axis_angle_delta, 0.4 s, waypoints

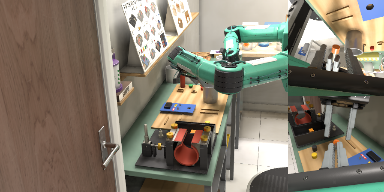R 480 180 182, 42 86 -27, 90 -37 23, 7. L 506 224 183, -35 -51 -79, 85 -52 -4, 42. Base. Camera 69 1851 849, 38 -84 -39, -92 -38 -7

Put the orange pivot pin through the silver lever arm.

right position: 0.0 0.0 0.0; gripper: 0.0
left position: -0.7 -0.9 -1.5; rotation: -0.93 -0.30 0.22 0.1
base: 0.0 0.0 0.0
